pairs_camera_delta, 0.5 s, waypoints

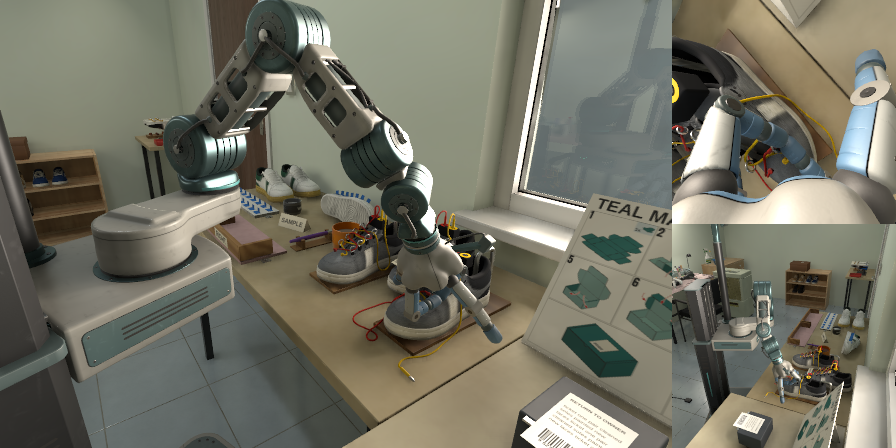R 195 153 709, 34 77 54, -75 57 -34, 0, tips 0 -7 125, 113 0 147, 0 7 125, -113 0 147. Base. Camera 456, 0 -94 -35

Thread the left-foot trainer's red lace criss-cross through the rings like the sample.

position x=+16 y=-19 z=-37 rotation rx=-0.1 ry=+0.2 rz=+1.1 thumb thumb_x=+0 thumb_y=+1 thumb_z=+1 index index_x=-3 index_y=+0 index_z=+3 middle middle_x=+0 middle_y=-1 middle_z=+0 ring ring_x=-2 ring_y=+0 ring_z=-2 | base forward=+0 left=+0 turn_left=+0.0
